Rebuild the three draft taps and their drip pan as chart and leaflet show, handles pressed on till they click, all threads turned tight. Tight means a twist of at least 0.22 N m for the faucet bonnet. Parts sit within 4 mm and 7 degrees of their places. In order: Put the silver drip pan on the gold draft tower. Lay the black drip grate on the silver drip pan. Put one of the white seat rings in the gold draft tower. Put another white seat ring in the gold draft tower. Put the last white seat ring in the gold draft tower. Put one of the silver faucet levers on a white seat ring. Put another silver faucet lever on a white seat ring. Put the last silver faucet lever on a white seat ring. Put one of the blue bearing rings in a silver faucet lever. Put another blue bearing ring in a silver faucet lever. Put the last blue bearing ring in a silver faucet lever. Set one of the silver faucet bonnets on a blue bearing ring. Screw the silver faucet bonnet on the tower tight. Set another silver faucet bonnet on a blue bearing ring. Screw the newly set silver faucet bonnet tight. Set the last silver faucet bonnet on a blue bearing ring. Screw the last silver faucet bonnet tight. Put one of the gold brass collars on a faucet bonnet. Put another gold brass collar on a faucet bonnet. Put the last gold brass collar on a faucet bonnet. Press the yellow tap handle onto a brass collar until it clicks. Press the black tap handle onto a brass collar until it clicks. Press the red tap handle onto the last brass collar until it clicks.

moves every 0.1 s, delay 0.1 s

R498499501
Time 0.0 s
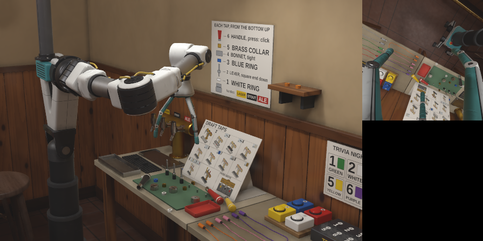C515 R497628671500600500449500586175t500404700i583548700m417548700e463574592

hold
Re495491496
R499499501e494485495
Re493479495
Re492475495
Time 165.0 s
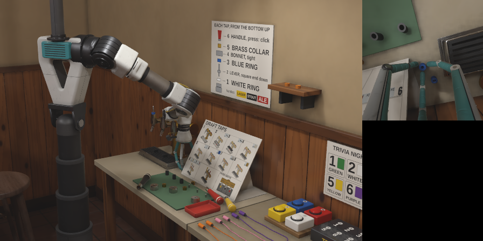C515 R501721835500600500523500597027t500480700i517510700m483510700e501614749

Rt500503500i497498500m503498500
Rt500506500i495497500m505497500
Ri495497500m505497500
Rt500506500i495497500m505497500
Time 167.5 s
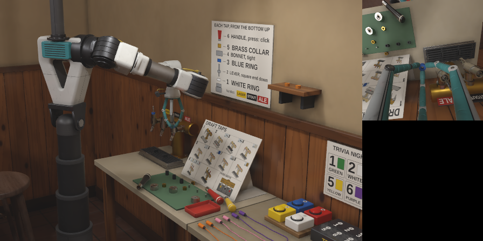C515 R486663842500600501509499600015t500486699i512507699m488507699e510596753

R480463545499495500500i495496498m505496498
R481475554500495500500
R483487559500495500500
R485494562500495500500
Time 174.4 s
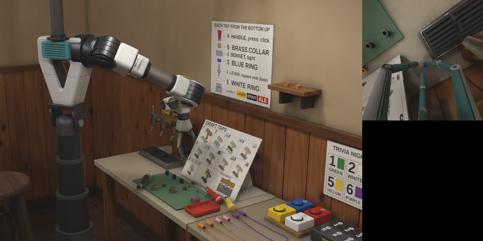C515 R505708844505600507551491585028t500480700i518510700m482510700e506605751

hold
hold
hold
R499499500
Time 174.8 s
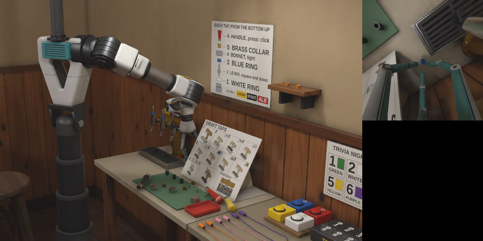C515 R508709845506600508552490585028t500480700i518510700m482510700e505606753

R500508501
R500524503
R500534503
R500532503
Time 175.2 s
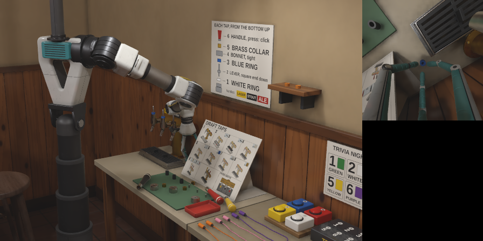C515 R508714846506600508552490585028t500480700i518510700m482510700e504607754

R500522501
hold
hold
hold
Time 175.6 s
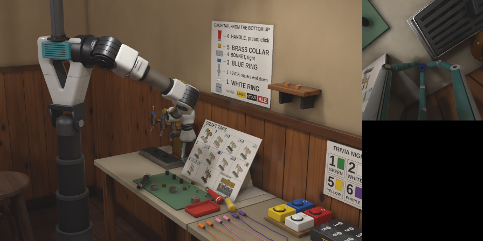C515 R509721847506600508552490585028t500480700i518510700m482510700e501611757

Rt500505500i495497500m505497500
hold
R499500500t500505500i495497500m505497500
Rt500505500i495497500m505497500
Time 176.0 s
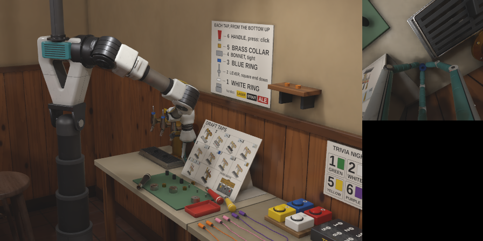C515 R509721847506600508552490585019t500484699i514508700m486507700e501612757

Rt500505500i499499499m506497499
Rt500501500i497498499m503499499
R499500500t500504498i493496497m507497497
Ri491496497m506497497
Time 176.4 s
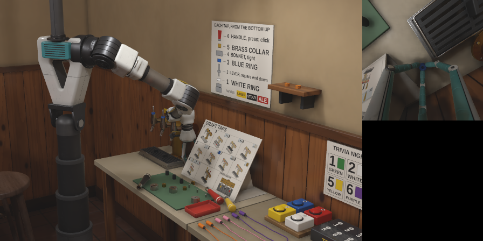C515 R509721847506600508552490585017t500485700i514507700m488507700e501612757

hold
Ri493497498m505497498
hold
hold
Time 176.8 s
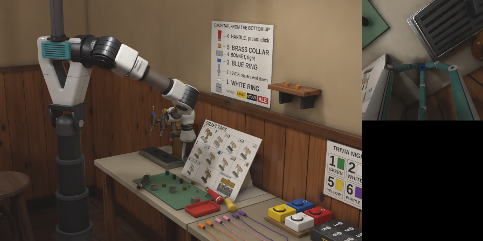C515 R509722847506600508552490585016t500485699i513507700m488506700e501612757

R495481497
R491462493501498500500
R483448488501496500500e520476478
R474445483500494500500
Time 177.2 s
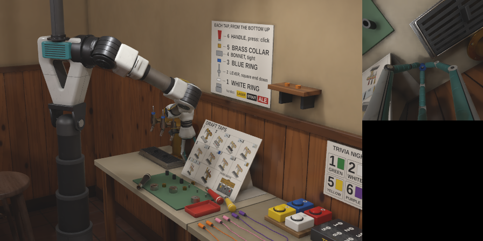C515 R507715846506599509551490585016t500485699i512507700m488506700e503610755

R469445480500492500500
R466446478499491500500
R466445478499491500500
R466445478499491500500
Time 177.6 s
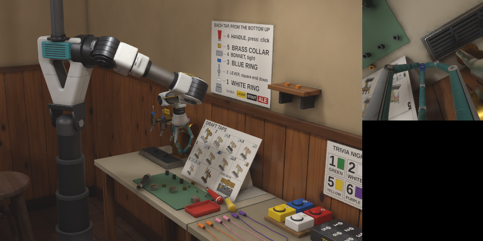C515 R497696839506599510543489590016t500485699i512507700m488506700e509601746

R466446478499491500500
R466447478499491501500
R466446479499491501500e510477487
R467446479499491500500
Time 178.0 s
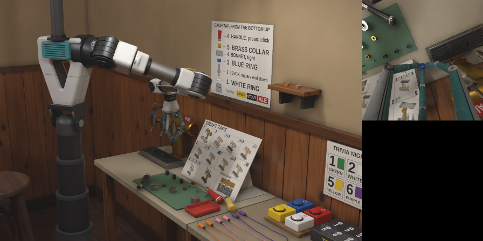C515 R486678832505599510533489594016t500485699i512507700m488506700e512595740

R467446480499491500500
R468446484499491500500
R478448499499489501500
R489453517499487501500
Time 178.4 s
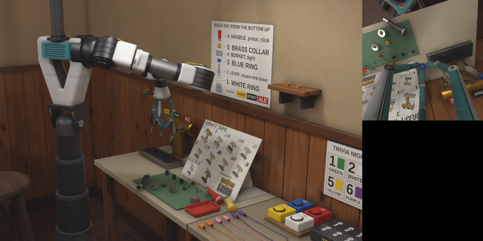C515 R475659826504599510523489597016t500485699i512507700m488506700e515588738

R504467536499487500500
R516481549500488500500
R524492556500490500500e495496534
R528496558500491500500
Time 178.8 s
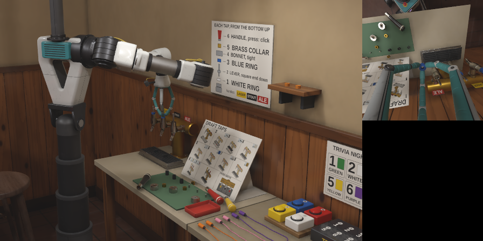C515 R477649838502599510508490599015t500485699i512507700m488506700e515585747

R529498558500491500500
R527499554500492500500
R518499538501494499500
hold
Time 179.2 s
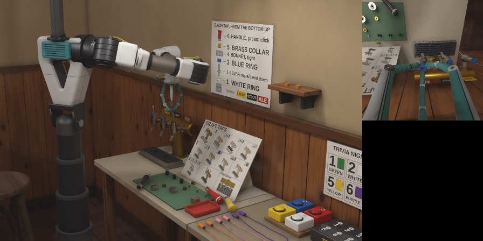C515 R487649857500600509498491600015t500485699i512507700m488506700e511584761

hold
hold
R500499499
Rt500503499i493496497m506498498
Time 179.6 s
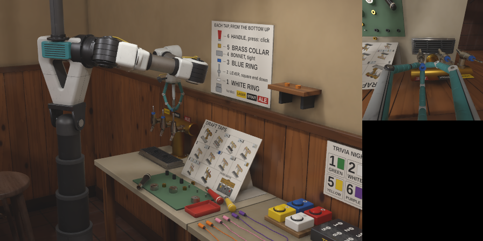C515 R488649860501599510496490599015t500485699i512507700m488506700e510584764

R499506500
R498517499
R498527499
R498531499
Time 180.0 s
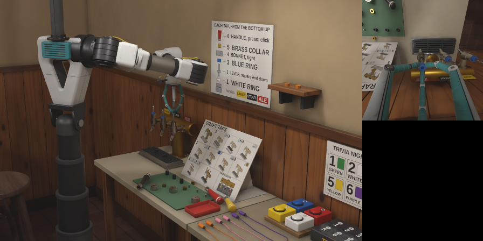C515 R488652860501599510496490599015t500485699i512507699m488506700e510585764

R499528500
R498522499
R498514499
R498507499
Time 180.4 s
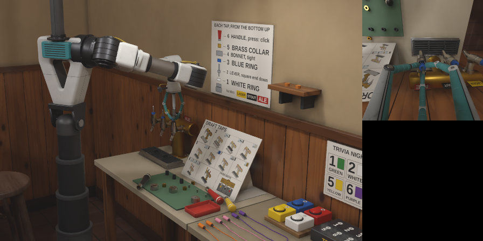C515 R488662860501599510496490599016t500485699i512507699m488506700e509590764

hold
hold
hold
Rt500502499i497498499m503499499
Rt500499500i500500501m500500501
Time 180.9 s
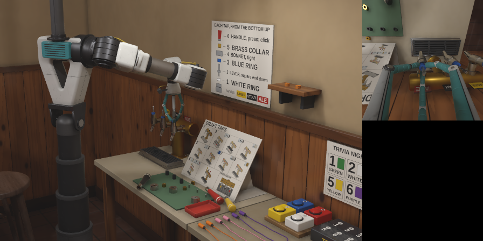C515 R488663860501599510496490599016t500485699i512507699m488506700e509590763

Ri501501500m499501500
Rt500498500i501501500m499501500
Rt500498500i502501499m498501499
Rt500497500m497501500
